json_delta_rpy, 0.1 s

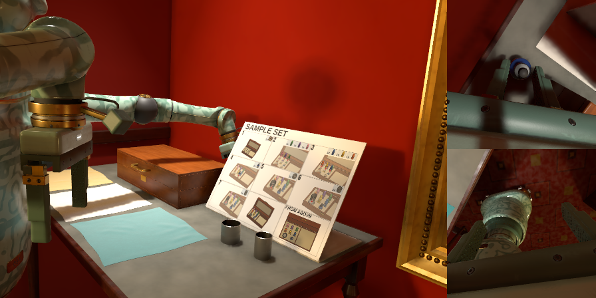R 352 -213 1009, 0 0 -100, 0 -100 0, 110. L 649 558 866, 35 -19 -92, -47 -88 0, 33. Base. Camera 557 -681 1200, 2 98 -19, 100 -1 5

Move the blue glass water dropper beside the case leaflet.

{"left": {"position": {"x": -0.7, "y": 0.2, "z": 0.3}, "grip": 0.22}}
